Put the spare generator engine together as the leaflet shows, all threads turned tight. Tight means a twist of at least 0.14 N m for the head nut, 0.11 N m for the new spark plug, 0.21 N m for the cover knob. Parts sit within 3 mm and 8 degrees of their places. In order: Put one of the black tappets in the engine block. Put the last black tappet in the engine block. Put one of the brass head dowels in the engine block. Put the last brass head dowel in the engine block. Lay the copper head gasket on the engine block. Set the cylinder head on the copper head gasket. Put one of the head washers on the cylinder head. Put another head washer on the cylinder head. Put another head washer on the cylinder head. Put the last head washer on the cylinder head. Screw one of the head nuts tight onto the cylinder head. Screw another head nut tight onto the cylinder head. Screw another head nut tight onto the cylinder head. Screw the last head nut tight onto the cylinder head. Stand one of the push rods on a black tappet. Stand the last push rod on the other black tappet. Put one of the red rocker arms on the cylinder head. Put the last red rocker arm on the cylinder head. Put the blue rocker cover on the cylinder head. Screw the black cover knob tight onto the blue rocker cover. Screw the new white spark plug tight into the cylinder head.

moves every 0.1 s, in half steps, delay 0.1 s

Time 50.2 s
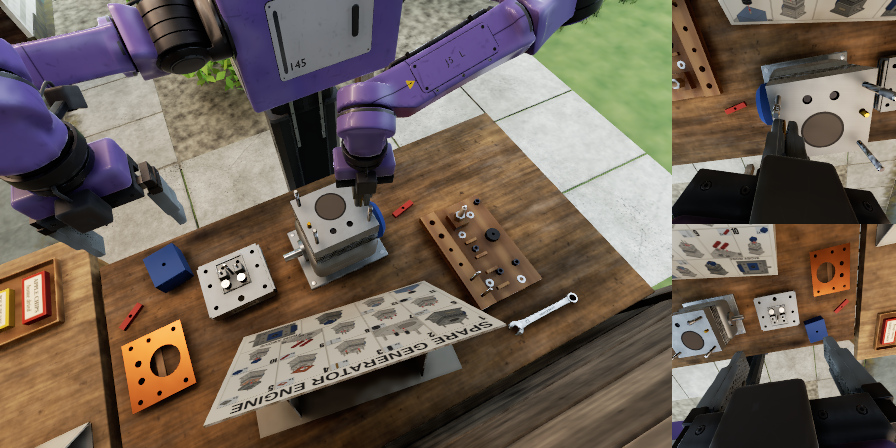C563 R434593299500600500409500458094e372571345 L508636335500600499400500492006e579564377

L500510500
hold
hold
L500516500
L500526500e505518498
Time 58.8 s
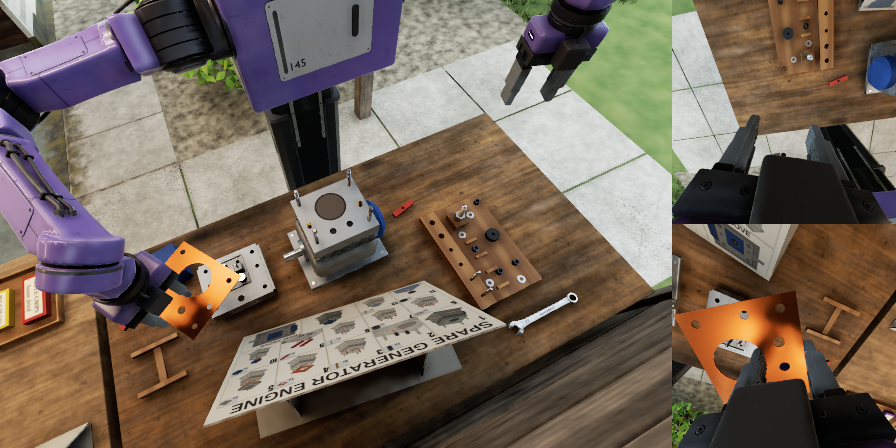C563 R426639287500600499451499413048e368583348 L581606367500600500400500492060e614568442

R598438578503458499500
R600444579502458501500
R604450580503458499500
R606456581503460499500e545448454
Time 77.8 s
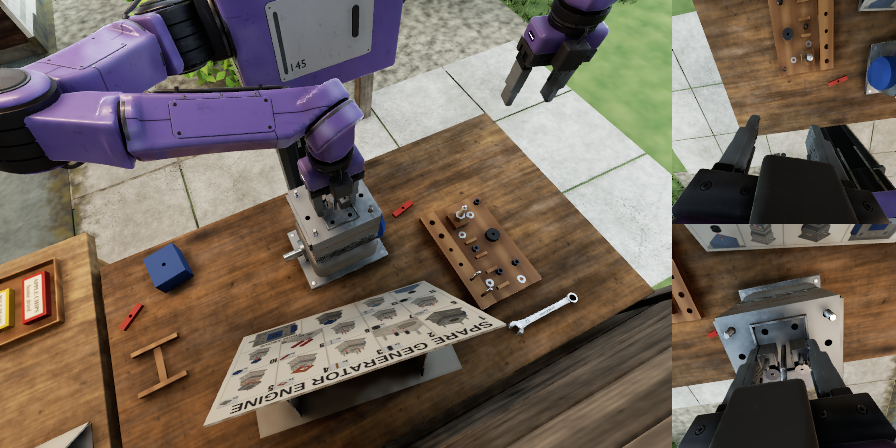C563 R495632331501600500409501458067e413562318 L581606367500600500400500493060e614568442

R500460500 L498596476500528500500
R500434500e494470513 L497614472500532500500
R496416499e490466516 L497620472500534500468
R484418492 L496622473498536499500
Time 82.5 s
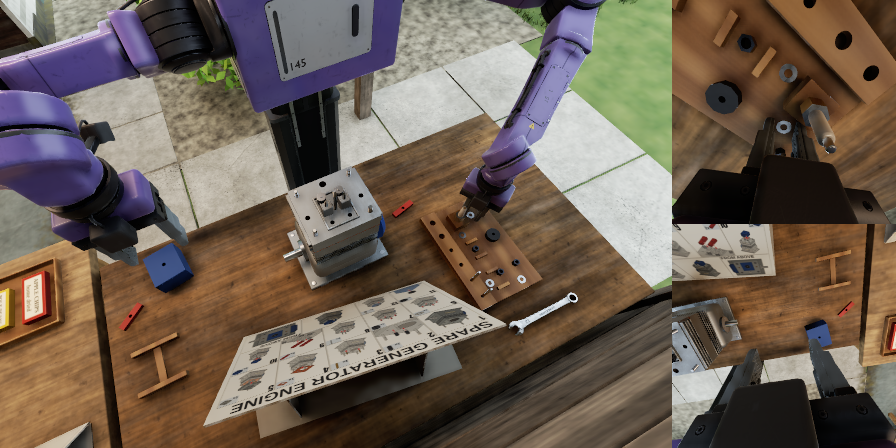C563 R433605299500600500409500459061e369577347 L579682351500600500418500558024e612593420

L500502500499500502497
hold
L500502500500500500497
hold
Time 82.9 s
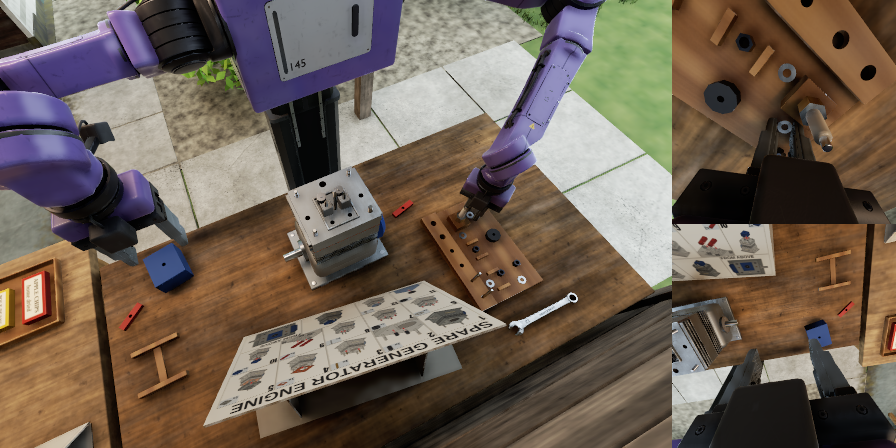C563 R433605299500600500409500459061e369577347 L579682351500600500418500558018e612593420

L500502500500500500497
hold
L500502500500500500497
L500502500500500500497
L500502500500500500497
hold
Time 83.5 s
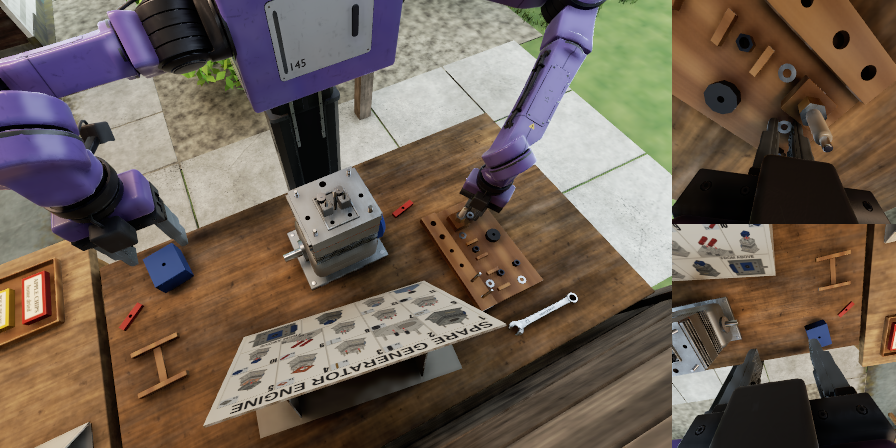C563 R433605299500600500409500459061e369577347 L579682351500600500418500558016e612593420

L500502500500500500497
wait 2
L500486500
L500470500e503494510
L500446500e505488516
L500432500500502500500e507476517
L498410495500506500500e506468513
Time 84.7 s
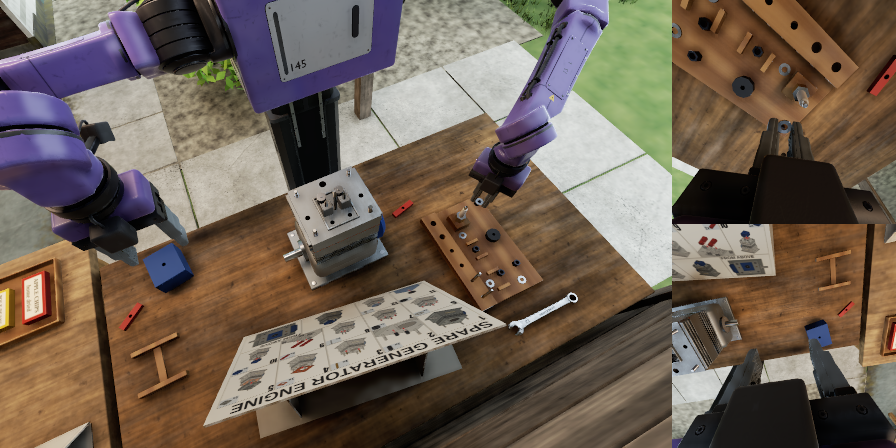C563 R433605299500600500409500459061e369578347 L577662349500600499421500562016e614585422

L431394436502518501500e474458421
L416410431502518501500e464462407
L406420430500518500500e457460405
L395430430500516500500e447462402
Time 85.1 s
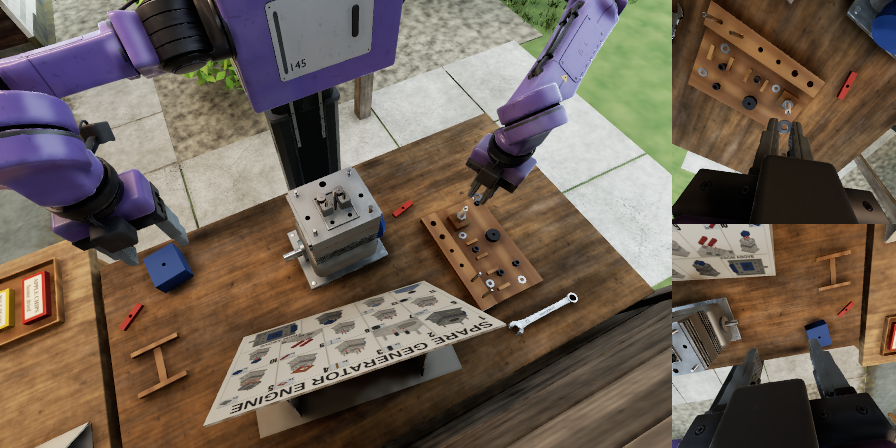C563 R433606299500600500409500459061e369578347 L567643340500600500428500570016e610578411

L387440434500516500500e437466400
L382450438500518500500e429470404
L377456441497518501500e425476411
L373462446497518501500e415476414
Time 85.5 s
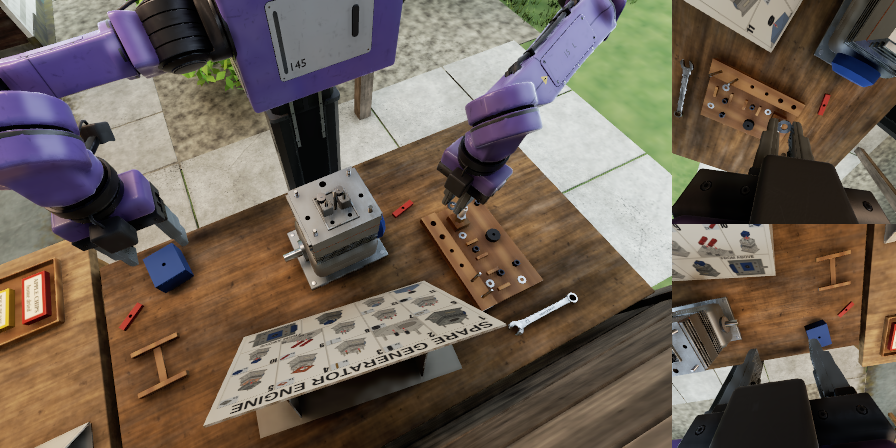C563 R433605299500600500409500459061e369577347 L548632328500600501435500576016e600572394

L368466453497518501500e411482421
L366470460500518500500e404482427
L364474466500518500500e400486434
L362480472499516502500e396492439
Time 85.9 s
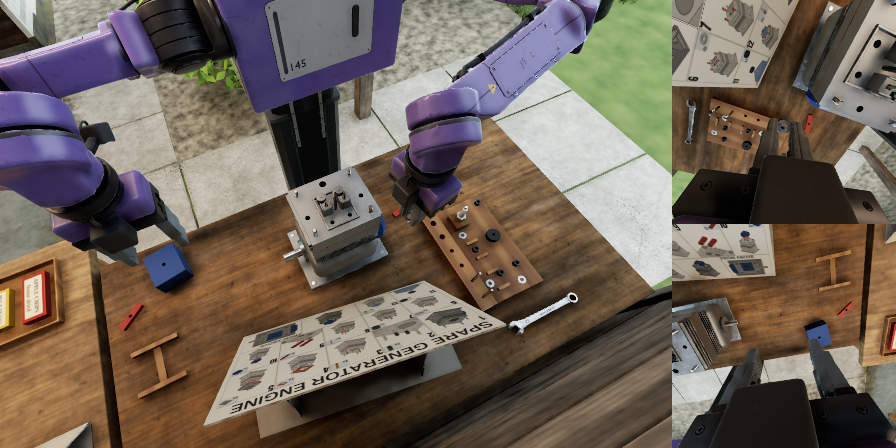C563 R433605299500600500409500459061e369577347 L526626320500600500444500583016e585568380

L359484479497516501500e394498447
L362490489497516501500e395500455
L370496496497516501500e400500466
L396504500499514502500e421504477
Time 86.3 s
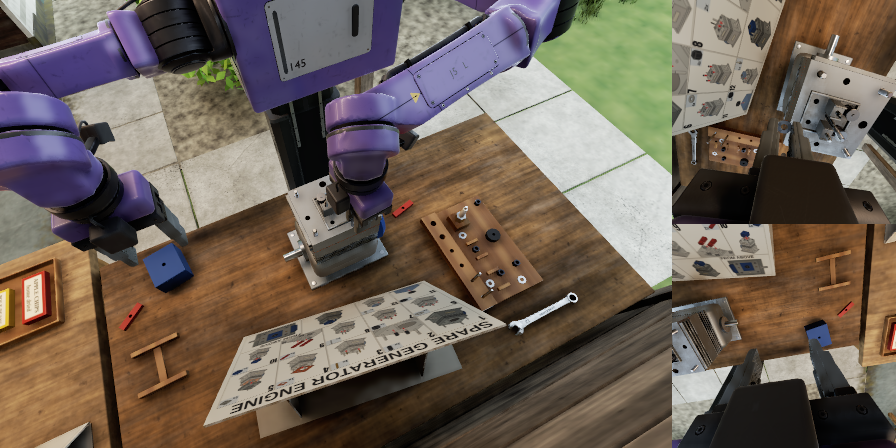C563 R433605299500600500409500459061e369577347 L503623316500600500452500588016e566567370

L425510502499510502500e442508484
L461510503e471508492
Le489506496
L497502501
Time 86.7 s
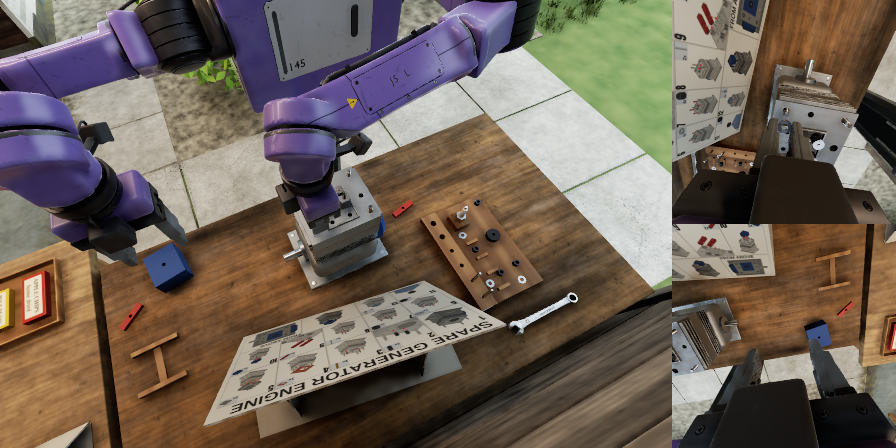C563 R433605299500600500409500459061e369577347 L488624316500600500458500591016e555567367

hold
hold
hold
L500510500
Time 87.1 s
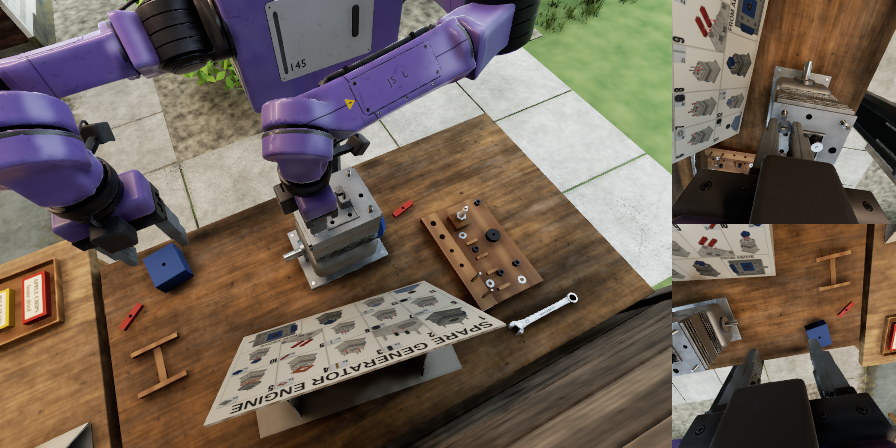C563 R433605299500600500409500459061e369577347 L487624317500600500458500591016e554568367

L500520500
L502528501
L502528501
L500524500
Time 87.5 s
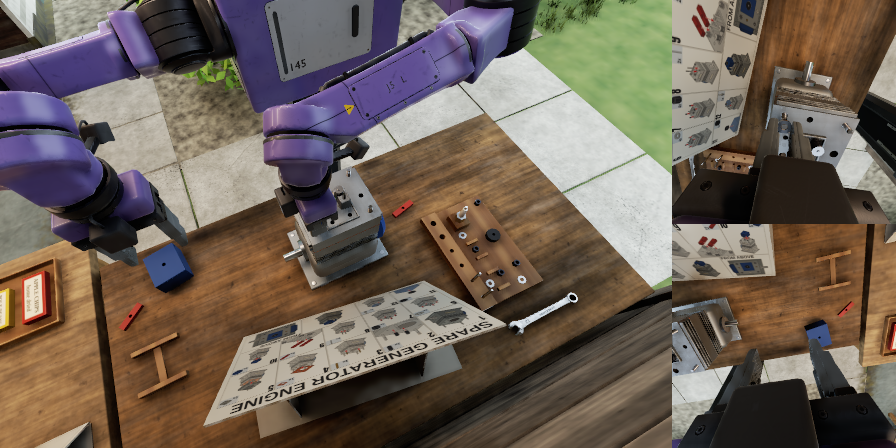C563 R433605299500600500409500459061e369577347 L487627317500600500458500591016e554569367

L500520500
L500514500
hold
hold
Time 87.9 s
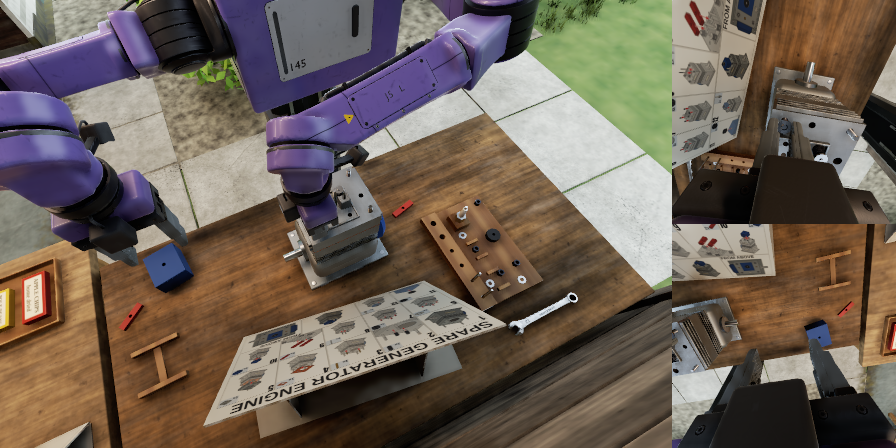C563 R433605299500600500409500459061e369577347 L487630317500600500459500591016e555570367

L500500500
hold
hold
L500512500
L500524500e503516499
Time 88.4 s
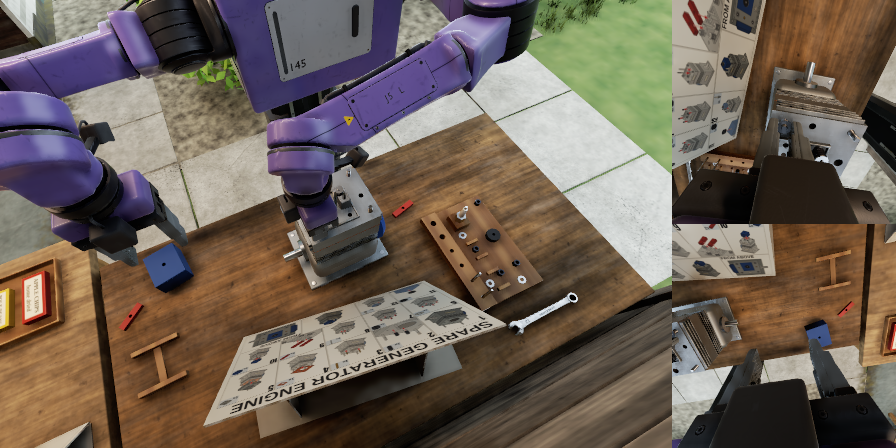C563 R433605299500600500409500459061e369577347 L487631317500600500458500591016e555571367

L500524500e503516499
Le501512498
hold
hold
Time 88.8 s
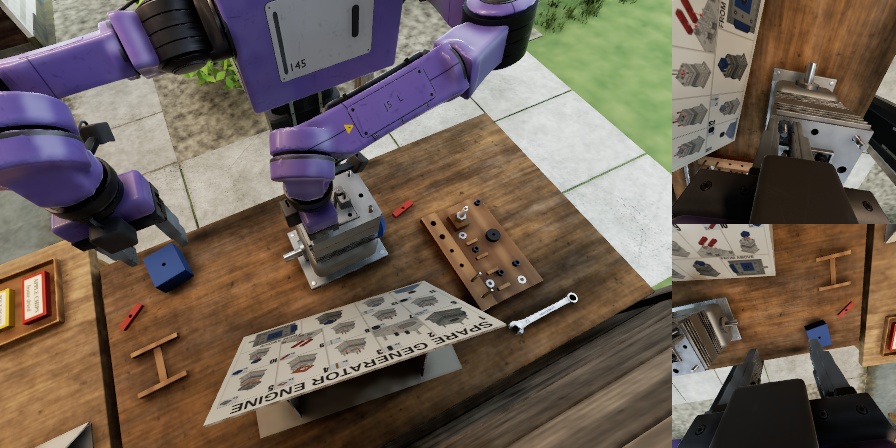C563 R433605299500600500409500459061e369577347 L487634316500600500458500591016e555573366

hold
L500500500500500500510
L500500500500500500509
hold
hold
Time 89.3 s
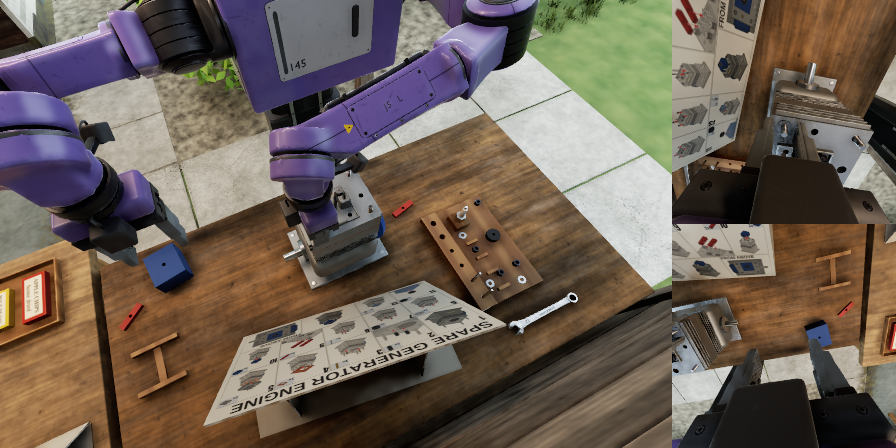C563 R433605299500600500409500459061e369577347 L487634316500600500458500591025e555573366

L500494500
L500484500
L502470501
L501458503
L513454498500494500500
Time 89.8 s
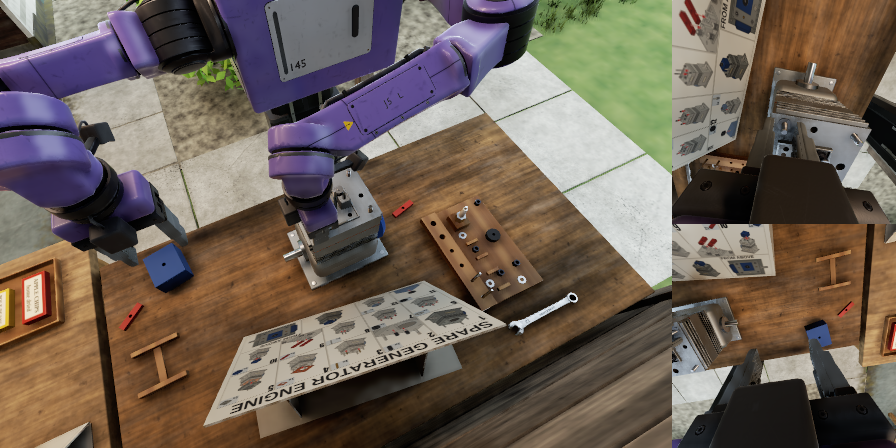C563 R433605299500600500409500459061e369577347 L487632316500600500459500591025e555572366

L535460491500482500500e522476510
L568474485500466500500e544482513
L601490482500450500500e569488521
L626508484500440500500e583490529
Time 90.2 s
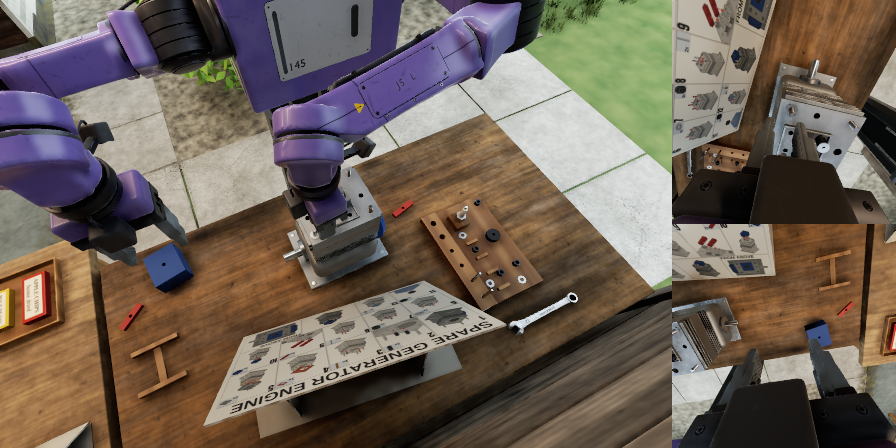C563 R433605299500600500409500459061e369577347 L492625315500600500451500587025e558567368

L639524490500434500500e591496536
L639536501500434500500e592500540
L636548511502434501500e590504546
L631558518503434499503e583508547
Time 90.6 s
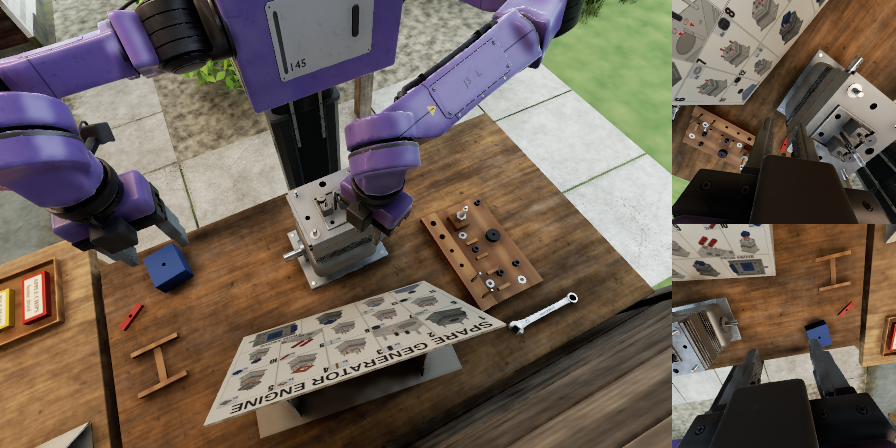C563 R433605299500600500409500459061e369577347 L514628313499600499423500564025e573566373

L627566524503434499500e578512550
L621572531501434498500e574518551
L615578535500434500500e570520554
L608582541500432500500e567526557
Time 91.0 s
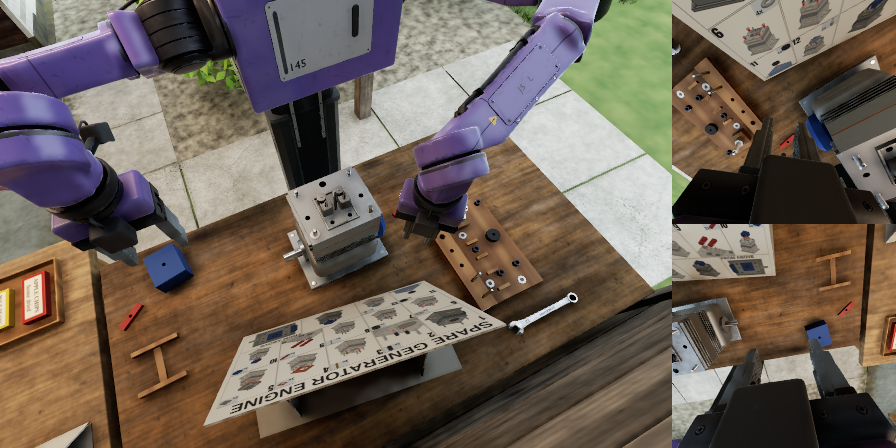C563 R433605299500600500409500459061e369577347 L536639316500600500405500530028e587568381

L605588546500432500500
L599592551500434500500
L594596553500434500500
L586598557500436500500e542532550
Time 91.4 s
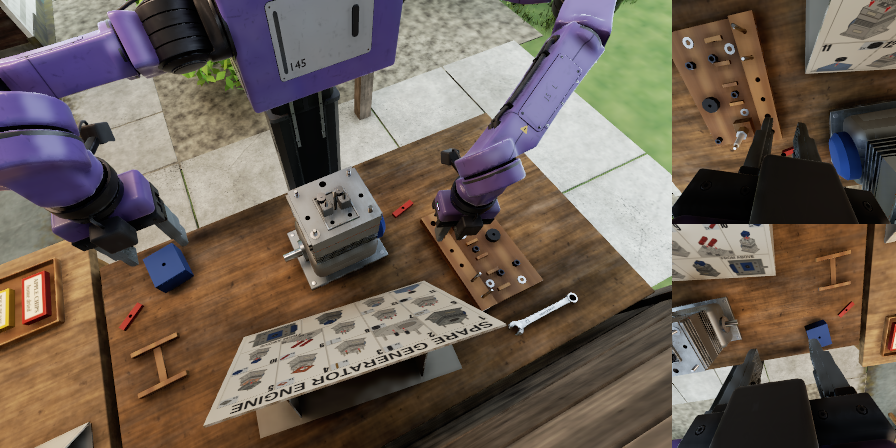C563 R433605299500600500409500459061e369577347 L554653324500600500400500490028e597573391

L578598556500436500500e538538549
L563590551500444500500
L545574541500456500500
L527552526500470500500
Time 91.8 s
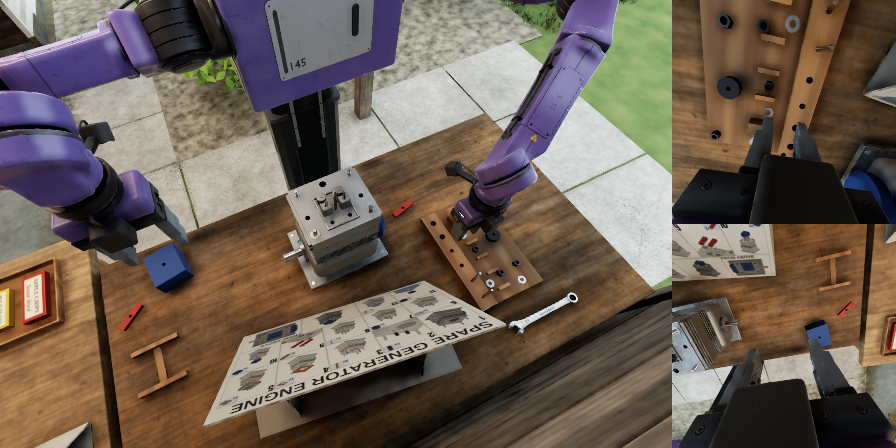C563 R433605299500600500409500459061e369577347 L567670333500600499411499455028e604578399

hold
hold
hold
hold
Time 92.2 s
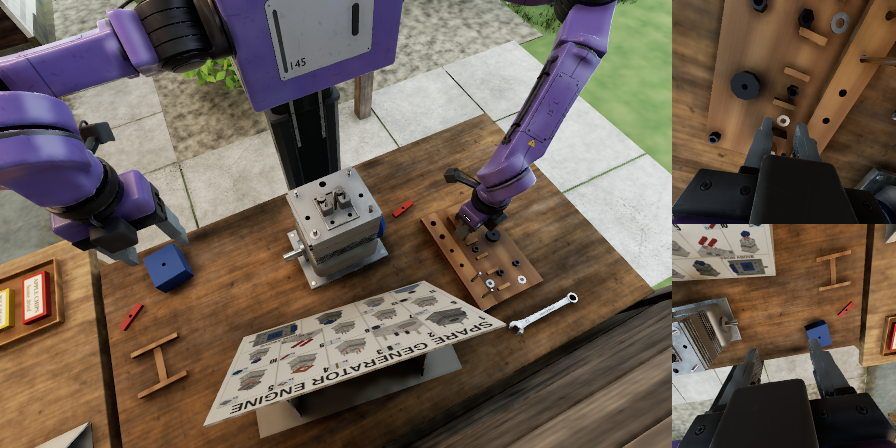C563 R433605299500600500409500459061e369577347 L571676336500600499418499443028e605580401

hold
L503512499
L503524497501502498500
L504534495
L504536495
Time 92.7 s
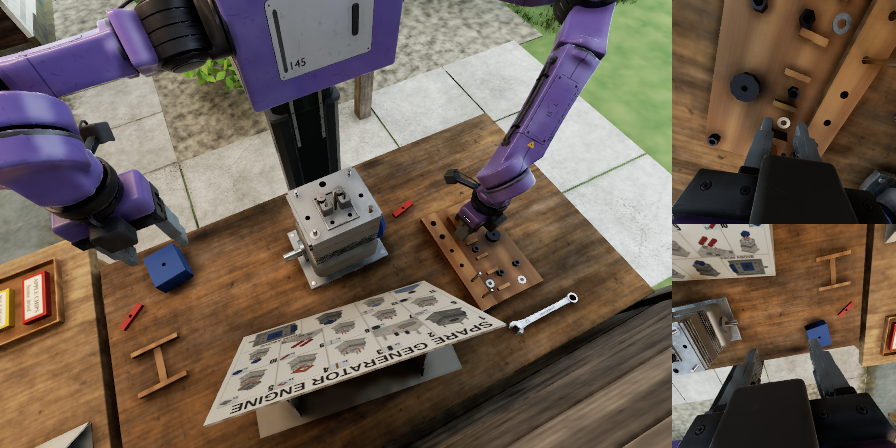C563 R433605299500600500409500459061e369577347 L571677336500600500418500443028e605581400

L504538495
L504540495
R508502490502498501500
R507504492502500501500 L506506494502500501500
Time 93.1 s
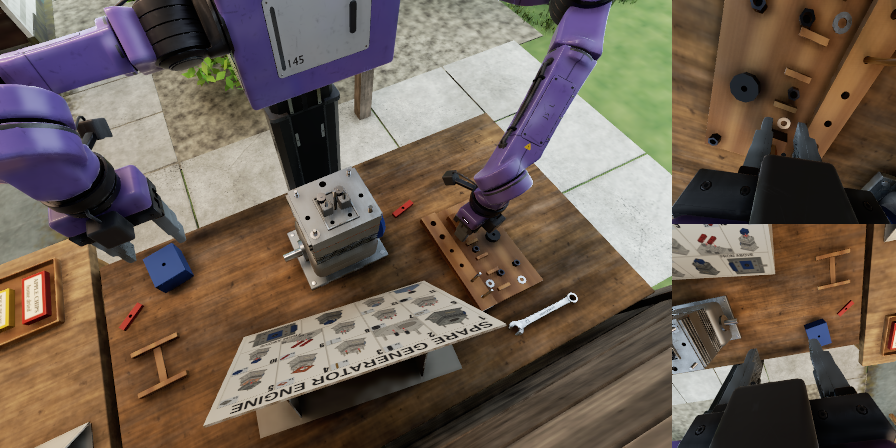C563 R432605300500600499409500459061e369577347 L571678336502600501417502444028e604581399

R507502492
hold
hold
hold
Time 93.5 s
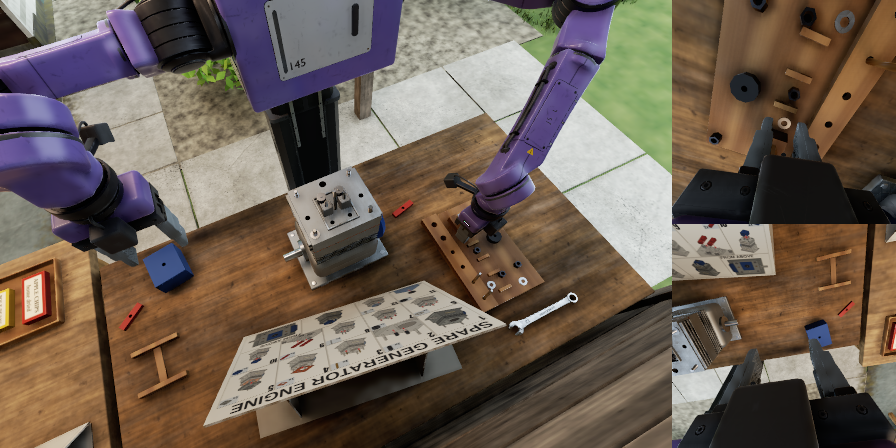C563 R433606299500600500409500459061e369577347 L572678335502600504417504444028e603580398

L500506500
hold
R503502497
L502504501
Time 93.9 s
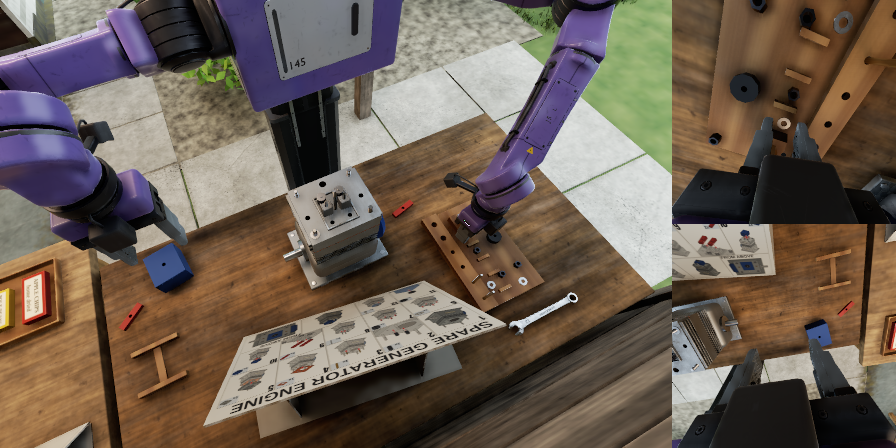C563 R433605299500600500409500459061e369577347 L572678335502600502417503444028e604580398

L502498501
R500500500 L502492501
L500490500
hold
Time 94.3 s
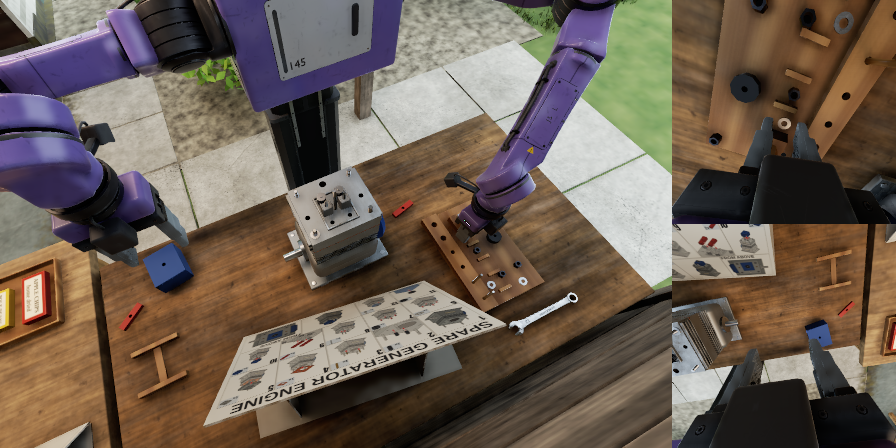C563 R433606299500600500409500459061e369577347 L572677335502600502417503444028e604580398

hold
hold
L500500500
hold
L502492501
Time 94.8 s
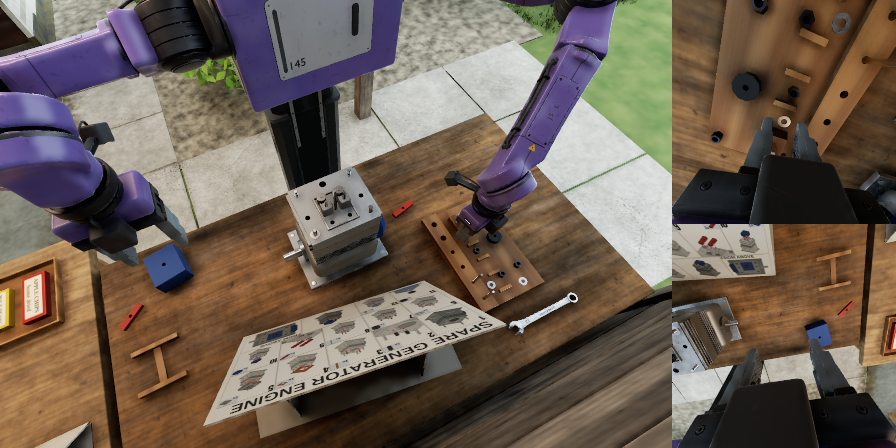C563 R433606299500600500409500459061e369577347 L572676335502600502417502444028e604579398

L499480502
L499484502497500501500
L499506504494500504500
L501522504492500504500e510520514
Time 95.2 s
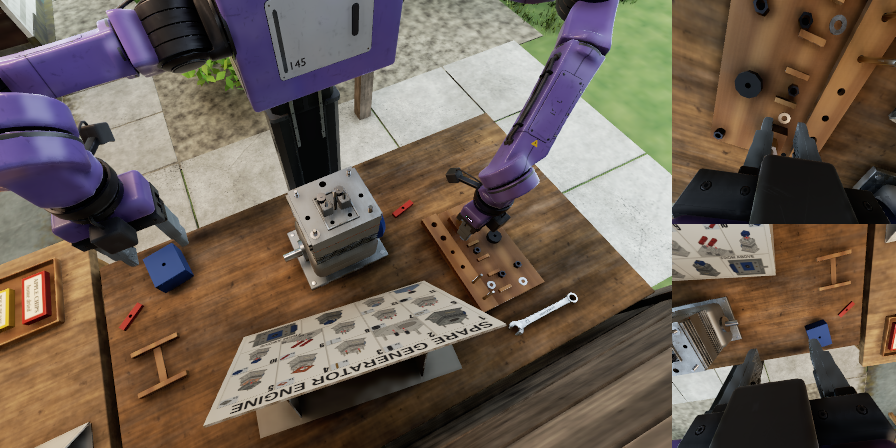C563 R433606299500600500409500459061e369577347 L572674335501600501417502444028e604578399

hold
hold
L500502500
hold
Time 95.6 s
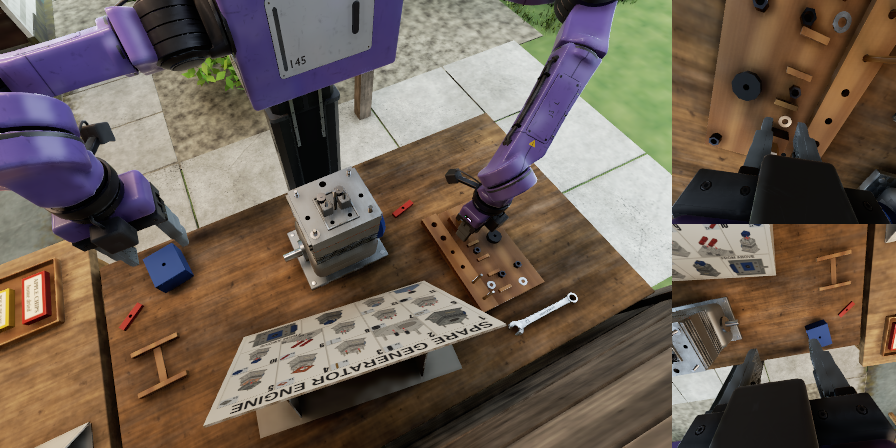C563 R433605299500600500409500459061e369576347 L572677336500600498417499444028e605580401

hold
L501510496502502501500
L502522494
L502530494
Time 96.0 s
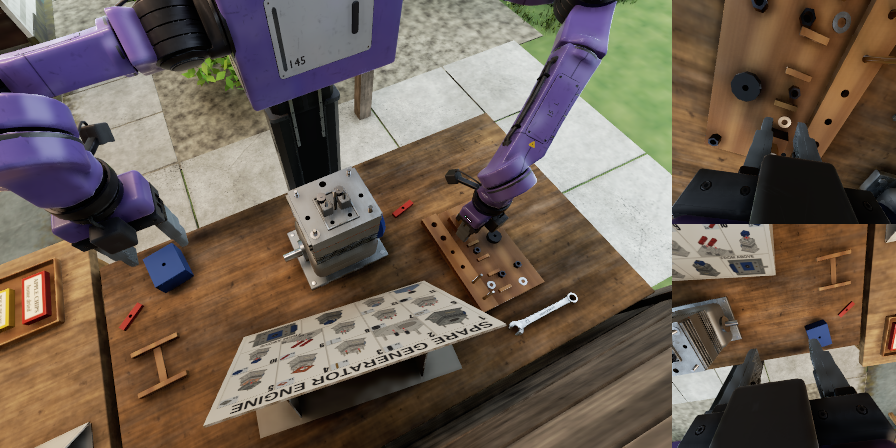C563 R433606299500600500409500459061e369576347 L572677335500600499417499444028e605580401

L503536492503500499500
L503540492
hold
L504540495497500503500
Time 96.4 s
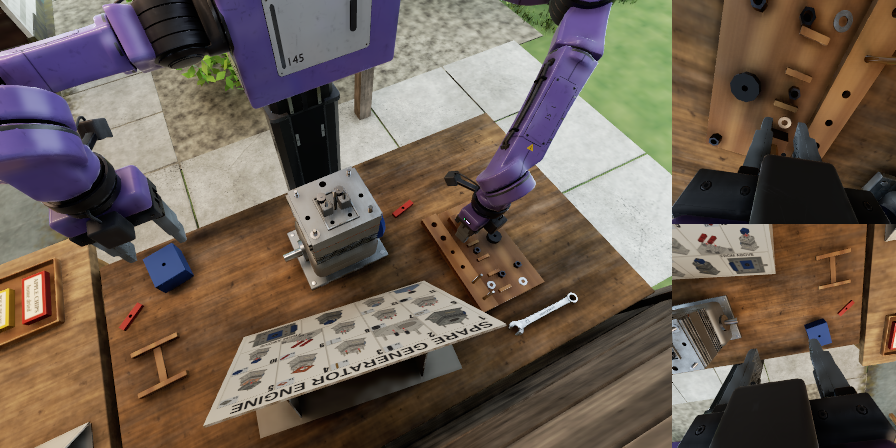C563 R432605300500600499409500459061e369576347 L572677335501600502417502444029e604581398

L504540495495500502497
L504540495495500502497
L503540492494500504497
R506504489 L504506493502500501500
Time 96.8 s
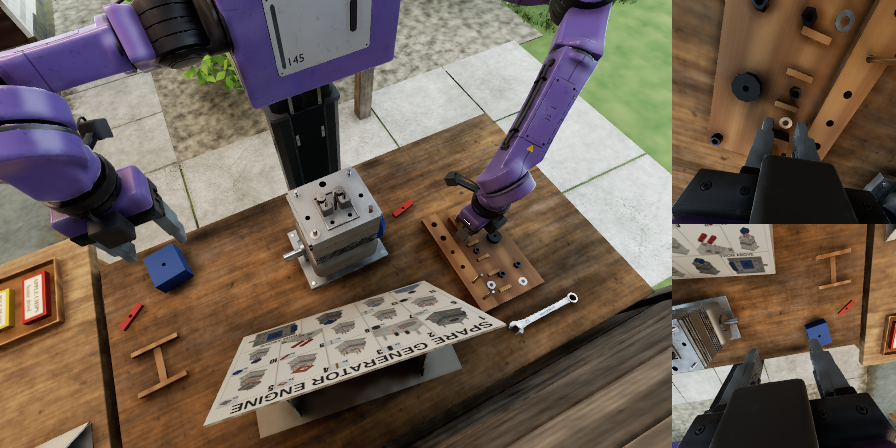C563 R432605300500600499409500459061e369576347 L572678336502600502417503444024e604581398

L504506493
L503506492500500500503
hold
R501498504 L503506503
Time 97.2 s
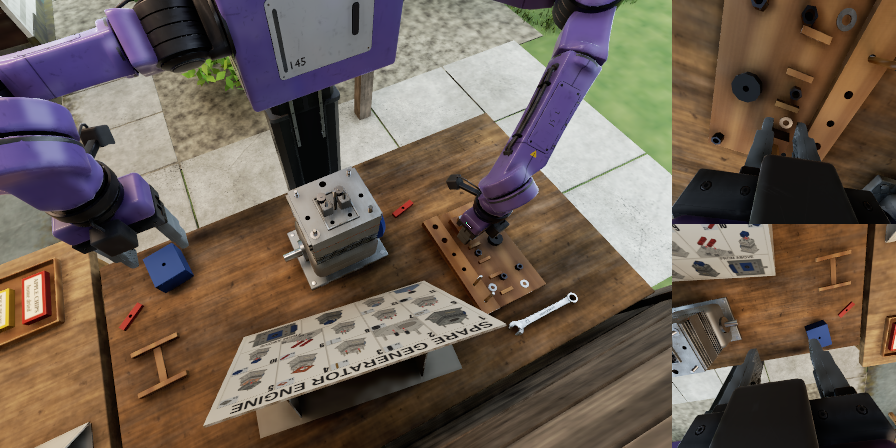C563 R433606298500600500409500459061e369577347 L572678334502600504417504445027e603580397

R503498503 L503504503
hold
L502502501
hold
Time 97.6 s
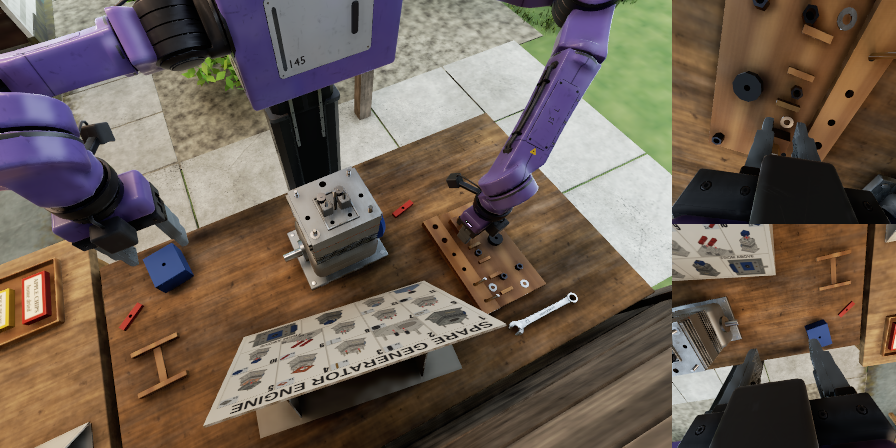C563 R433606299500600500409500459061e369576347 L572678334501600503417503445026e603580397

hold
L502500501
L502492501
R499500502 L501488498
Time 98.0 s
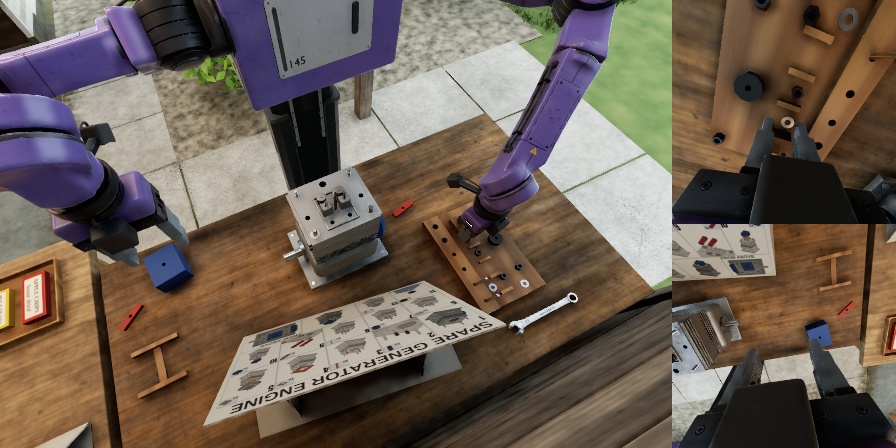C563 R433606299500600500409500459061e369576347 L573677335501600503417503444026e604580398

hold
R497500501 L498494499
hold
hold
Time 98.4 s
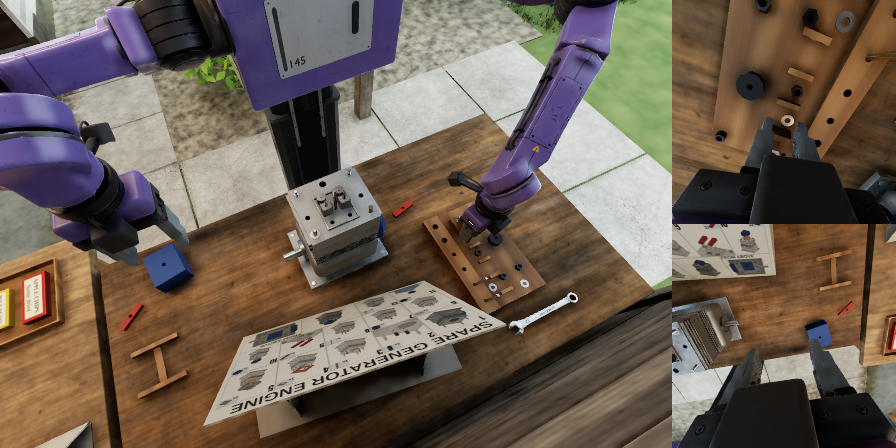C563 R433606299500600500409500459061e369576347 L573676334501600503417503444026e604579398

hold
L500488500
L500480500
L499492502496500501500e508500513
L499514502492498504500
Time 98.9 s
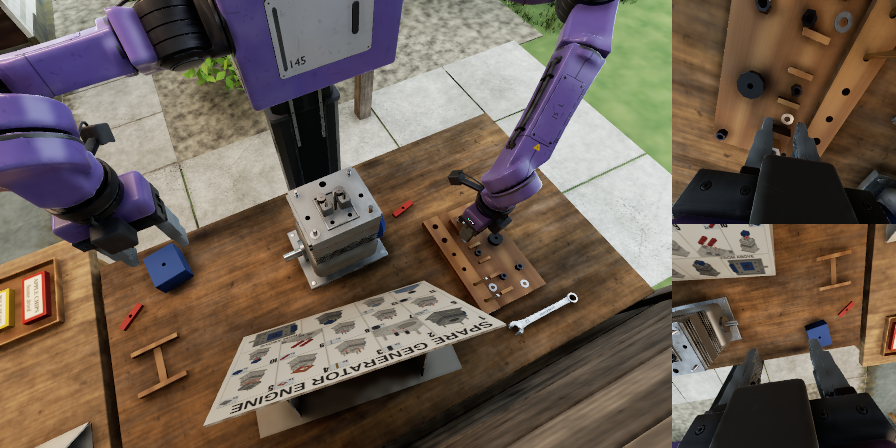C563 R433606299500600500409500459061e369576347 L573674334501600503417503444026e604578398

L499524504
hold
hold
hold
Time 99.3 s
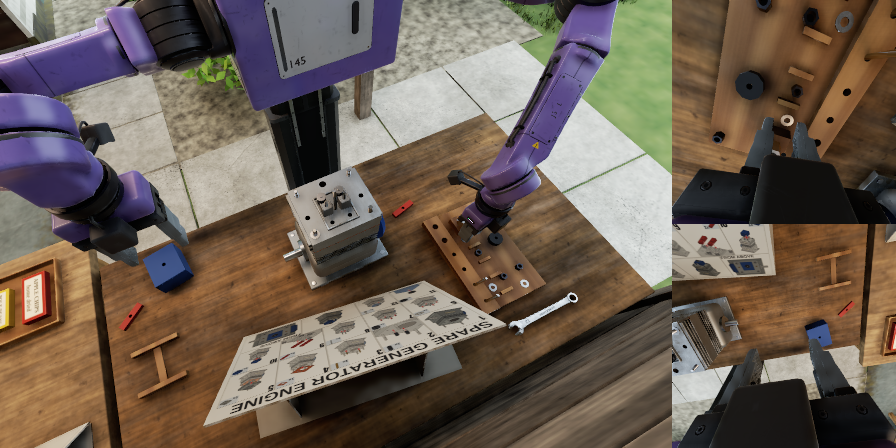C563 R433606299500600500409500459061e369576347 L573676335500600500417500444026e605580400

hold
L498510495
L499522489
L498530489
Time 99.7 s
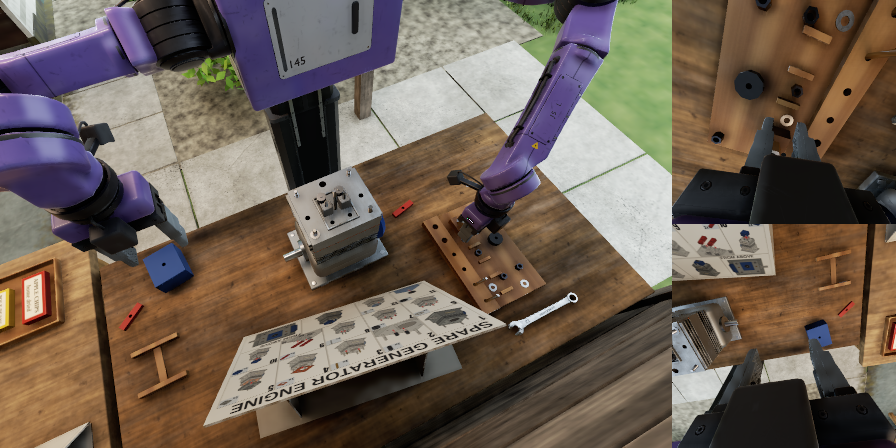C563 R433606299500600500409500459061e369576347 L572677334500600500417500444026e605580400

L499534489
L501538492
L501540492
hold
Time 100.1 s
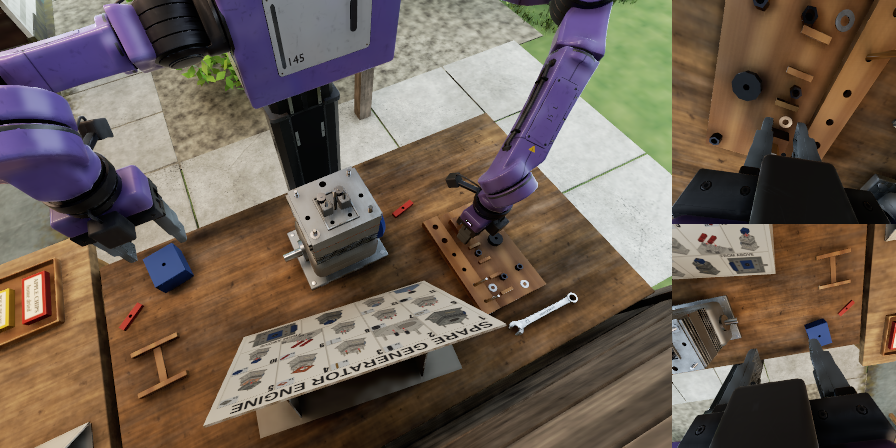C563 R432605300500600499409500459061e369576347 L572677334501600501417501444027e603580398

L504506493502500501500
hold
hold
hold
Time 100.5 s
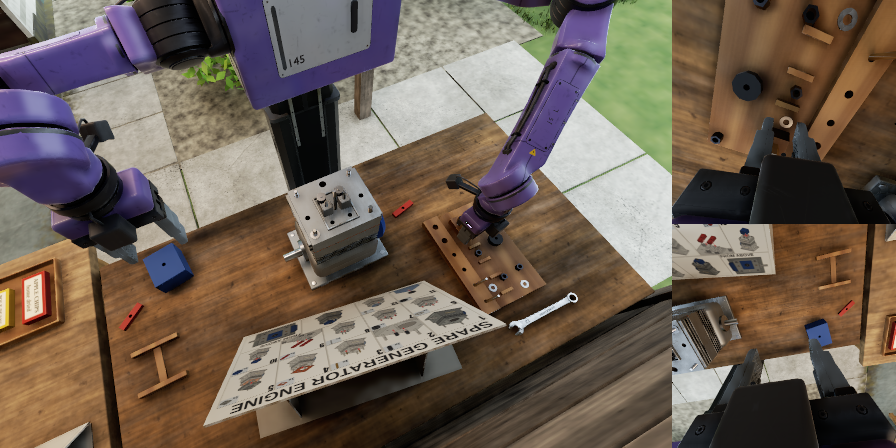C563 R433606299500600500409500459061e369577347 L572678333501600504417503444026e603580396

R501498503
L501504504
hold
hold
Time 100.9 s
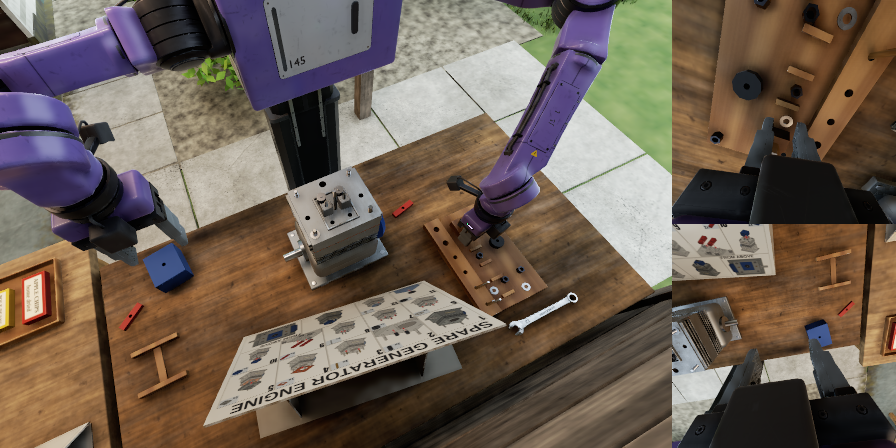C563 R433606299500600500409500459061e369576347 L572677333501600502417502444026e603580397

hold
L501496503
L501490503
hold
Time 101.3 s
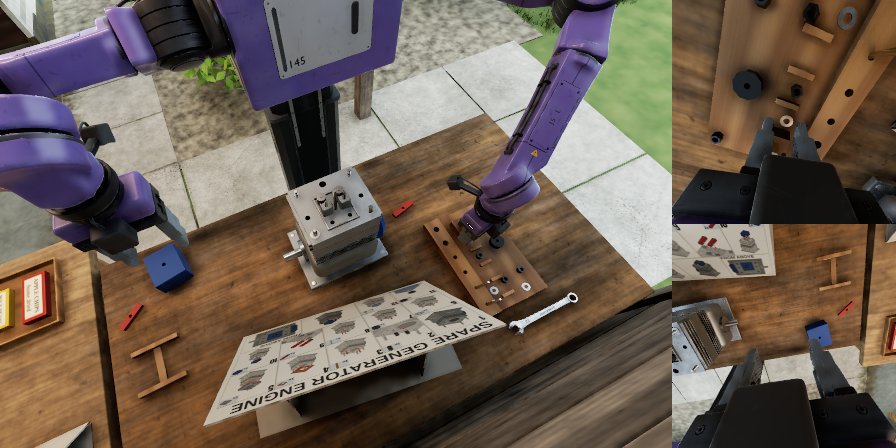C563 R433606299500600500409500459061e369576347 L572677333501600502417502444026e603580397

hold
hold
L500498500
L500488500
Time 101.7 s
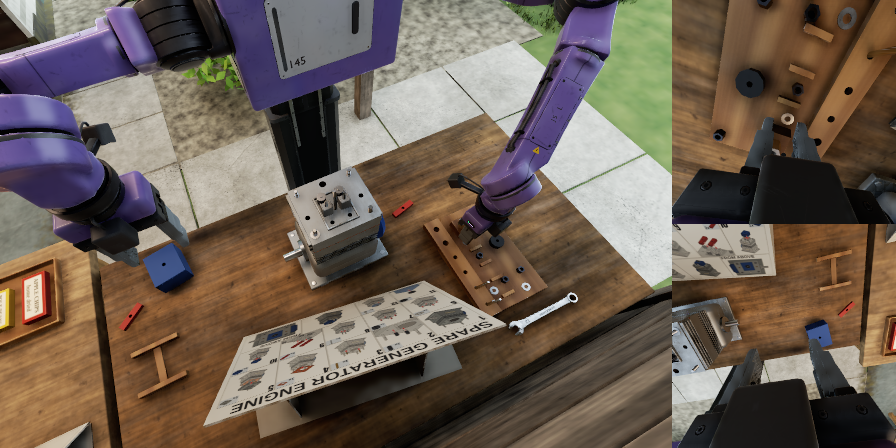C563 R433606299500600500409500459061e369576347 L573676333501600502417502444026e603579398

L502480501
L501492503496500501500
L499514504493500502500e510514514
L498522506493500502500e507516511
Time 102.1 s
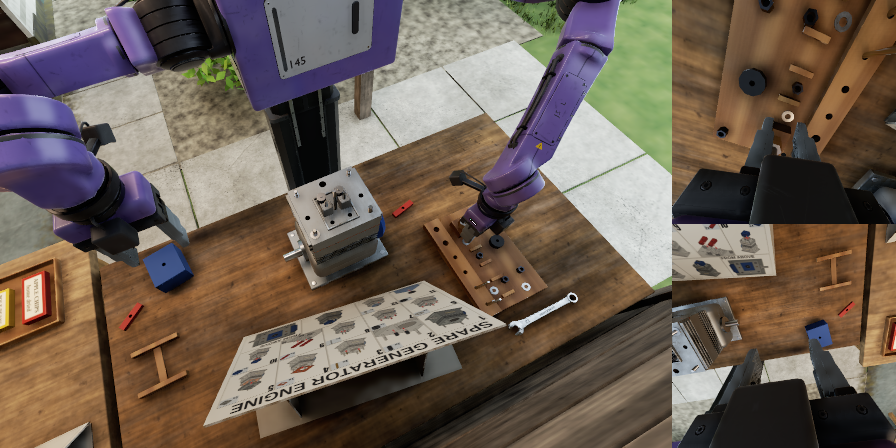C563 R433606299500600500409500459061e369576347 L573674333501600501417501444026e604577398

L499516502
hold
hold
hold
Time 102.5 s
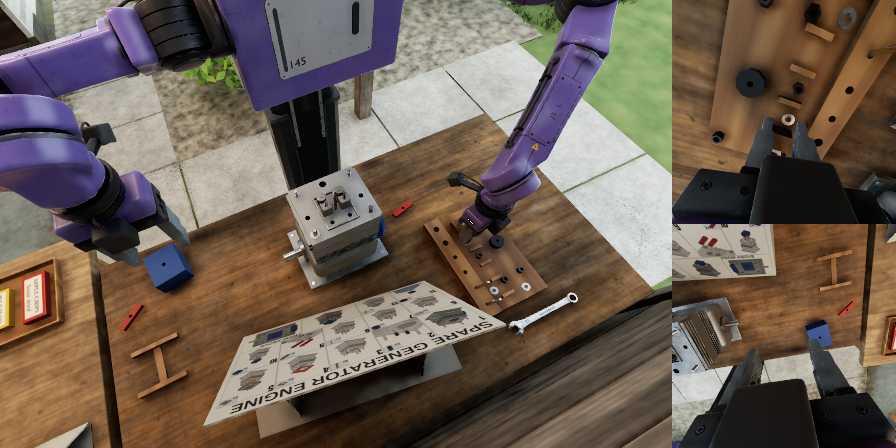C563 R433606299500600500409500459061e369577347 L573677334500600498417499444026e605579400

hold
L500510494
L500520487502500501500
L501530485
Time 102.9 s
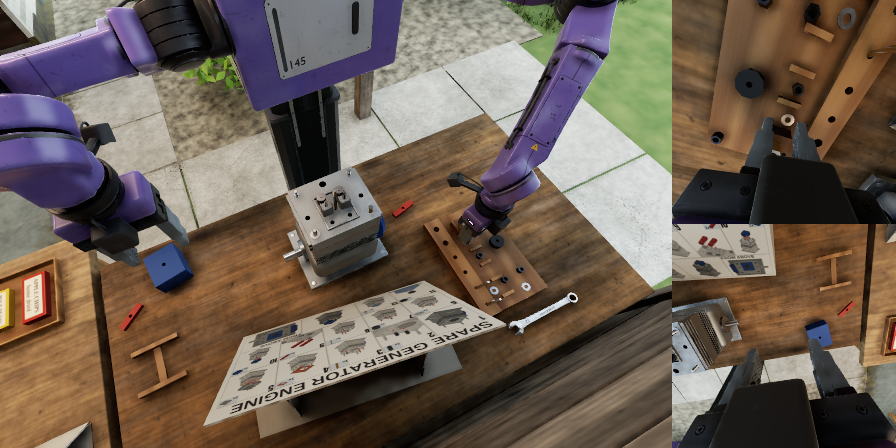C563 R433606299500600500409500459061e369576347 L573677333500600498417499444027e604579399

L500536487
R501502496 L502538494
L504540499
hold
